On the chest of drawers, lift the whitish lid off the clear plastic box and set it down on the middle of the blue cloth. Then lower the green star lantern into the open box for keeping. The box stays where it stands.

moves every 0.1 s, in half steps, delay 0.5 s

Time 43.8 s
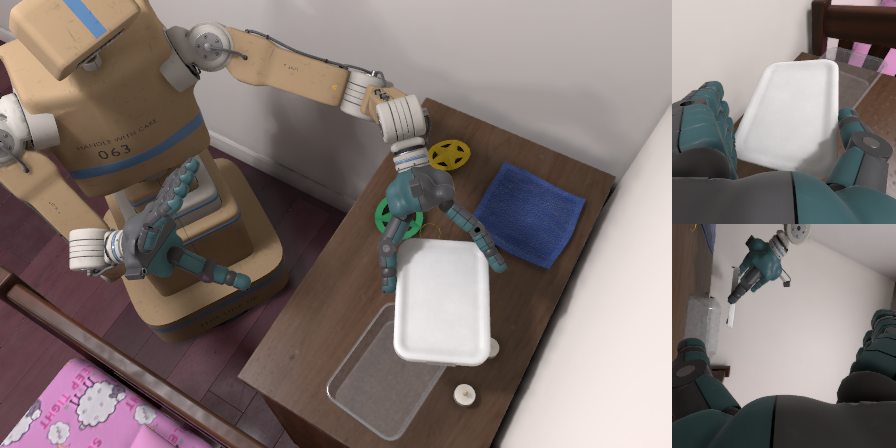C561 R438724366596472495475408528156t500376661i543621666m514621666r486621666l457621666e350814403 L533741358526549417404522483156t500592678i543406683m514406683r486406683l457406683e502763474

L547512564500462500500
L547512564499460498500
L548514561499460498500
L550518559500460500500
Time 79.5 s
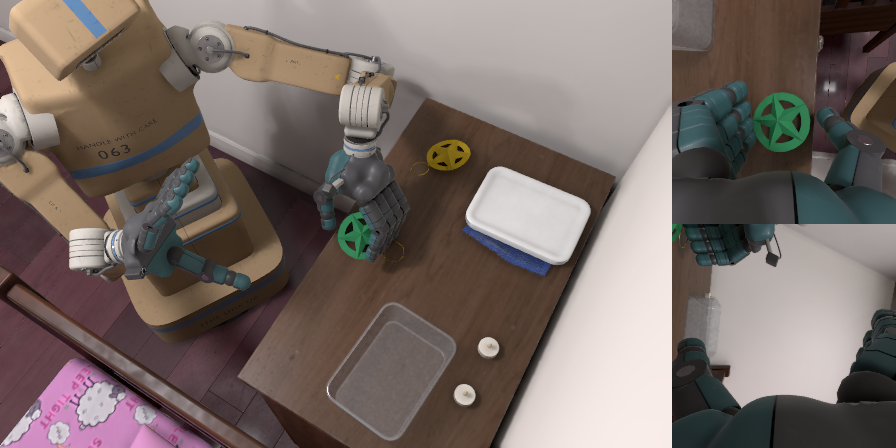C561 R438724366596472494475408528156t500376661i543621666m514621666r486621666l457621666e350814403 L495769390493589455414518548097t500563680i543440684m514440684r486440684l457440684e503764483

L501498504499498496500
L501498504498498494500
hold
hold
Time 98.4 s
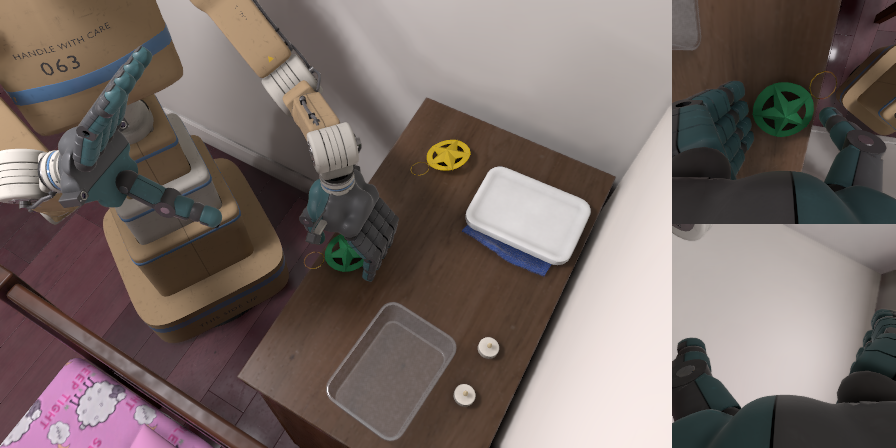C561 R438663366596472494475408528156t500376661i543621666m514621666r486621666l457621666e346750407 L491770382505598483410512543106t500568681i543436684m514436684r486436684l457436684e462743464

L491502505492500488500
L497500503495500491500
L502500499497500490500
L506500498497500490500
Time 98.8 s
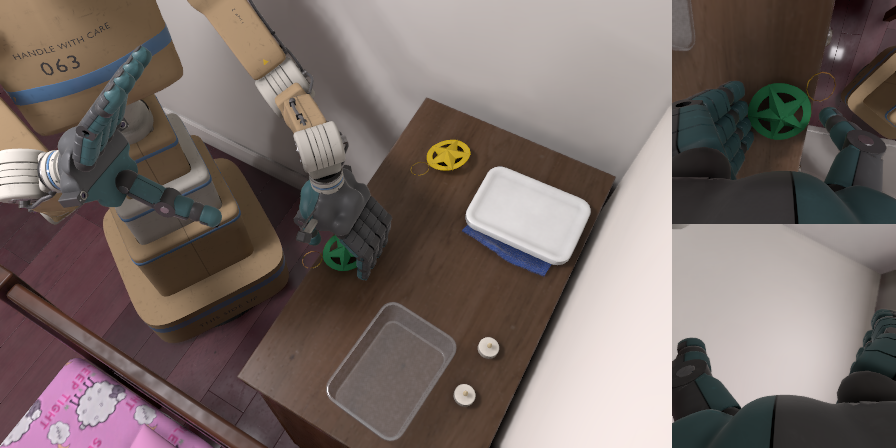C561 R438663366596472494475408528156t500376661i543621666m514621666r486621666l457621666e346750407 L488771383512597480411519542106t500568681i543436684m514436684r486436684l457436684e458747466

L503498497
hold
hold
hold
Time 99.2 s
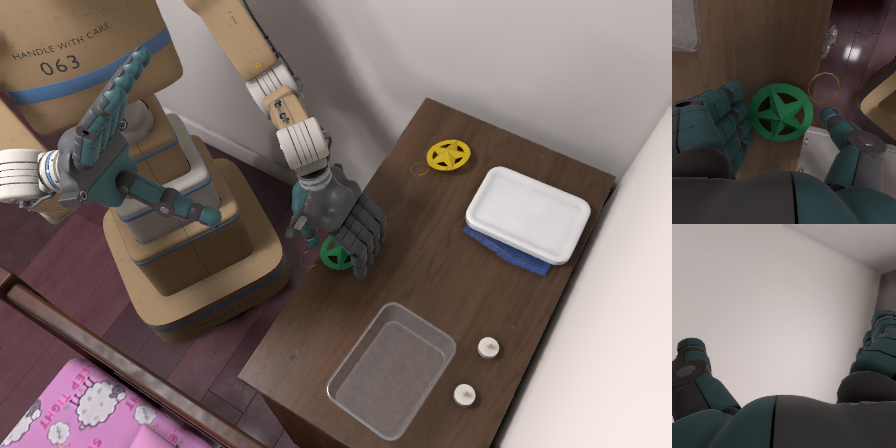C561 R438663366596472494475408528156t500376661i543621666m514621666r486621666l457621666e346750407 L487772384520595475414529541106t500568681i543436684m514436684r486436684l457436684e452752469

Lt500496500i500505500m500505500r500505500l500505500
L498498501502498499500t500490500i500510500m500510500r500510500l500510500
Lt500499500i500501500m500501500r500501500l500501500
L498498501t500498500i500499500m500499500r500499500l500499500
Lt500497500i500504500m500504500r500504500l500504500
Li500505500m500505500r500505500l500505500
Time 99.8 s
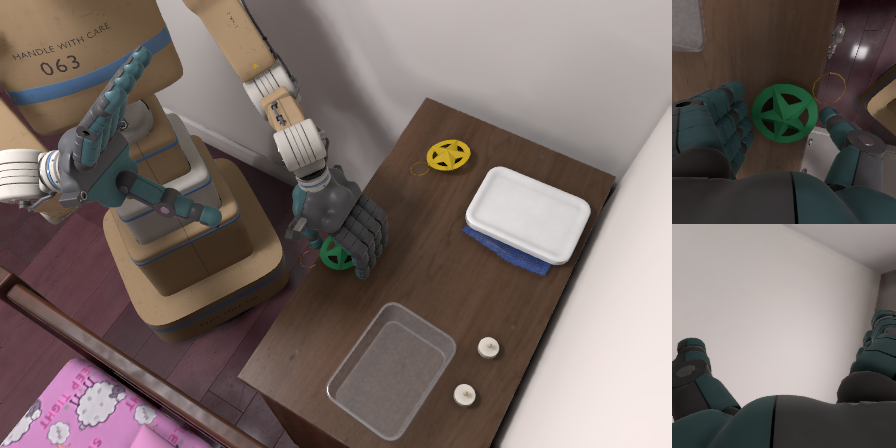C561 R438663366596472494475408528156t500376661i543621666m514621666r486621666l457621666e346750407 L489773383523594474415532541106t500568681i543436684m514436684r486436684l457436684e451753469

L498496501
Lt500499500i500499500m500499500r500499500l500499500
hold
Lt500498500i500500499m500499500r500500499l500500499
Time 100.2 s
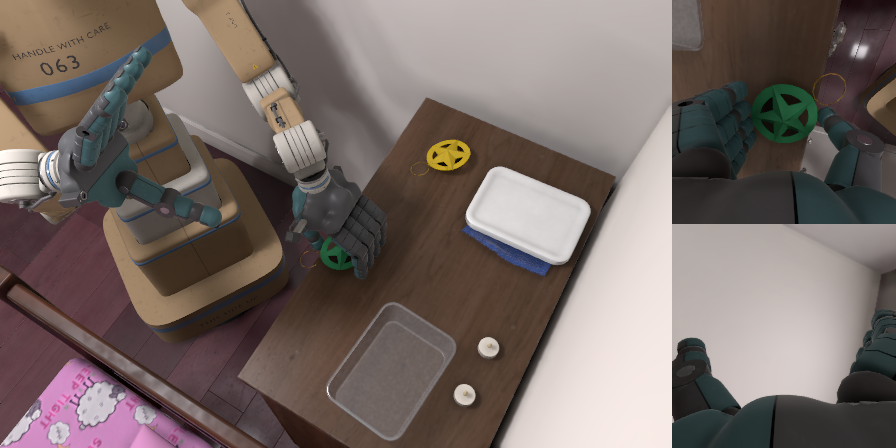C561 R438663366596472494475408528156t500376661i543621666m514621666r486621666l457621666e346750407 L489773383523594475414532540098t500563681i543440684m514440684r486440684l457440684e450753469

Li500501500m500501500r500501500l500501500
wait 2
L498494501501500502500
L498490501501502504500
L500486500500502508500
L500486500501502512500
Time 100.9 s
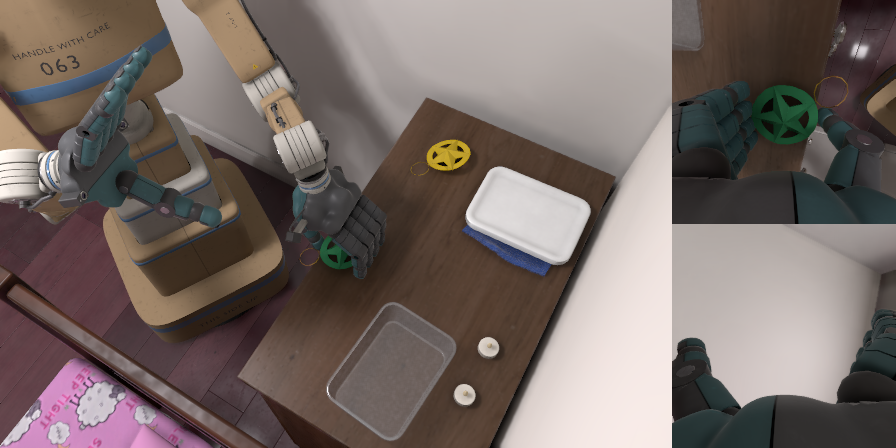C561 R438663366596472494475408528156t500376661i543621666m514621666r486621666l457621666e346750407 L489773383524594475414532540093t500561681i543443684m514443684r486443684l457443684e450753469

L501486502501500512500
L498486501501500510500
L498490501
L498494501
hold
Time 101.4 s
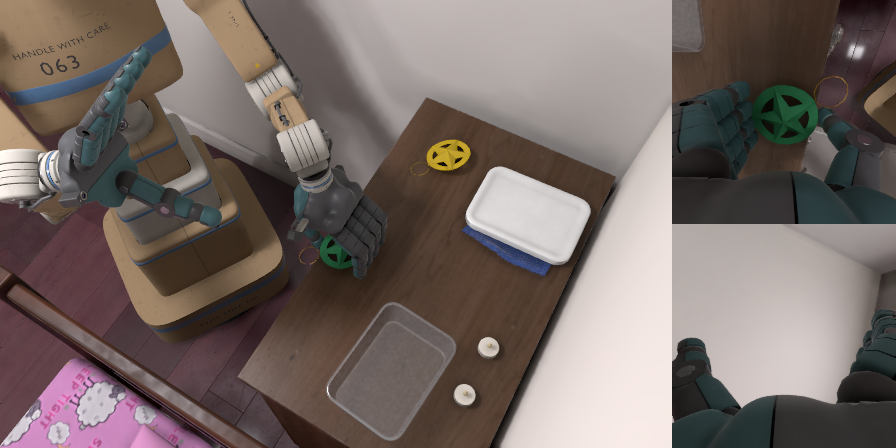C561 R438663366596472494475408528156t500376661i543621666m514621666r486621666l457621666e346750407 L489772383520595475414529541092t500561681i543443684m514443684r486443684l457443684e453751468

hold
L498486501499500504500
L502474501500500508500
L506462500499498513500
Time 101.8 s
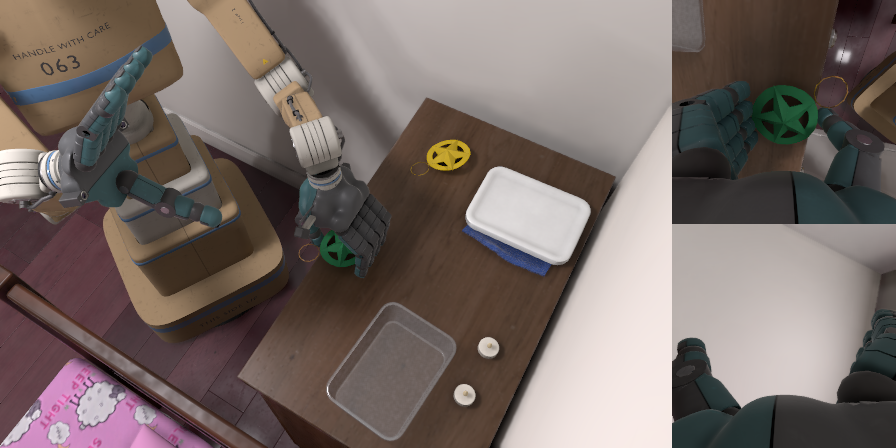C561 R438663366596472494475408528156t500376661i543621666m514621666r486621666l457621666e346750407 L489770383513596476412523542092t500561681i543443684m514443684r486443684l457443684e458748468

L509454495497496513500
L518446489497490511500
L524438481494484510500
L531436470493476506500
L534438459493470504500
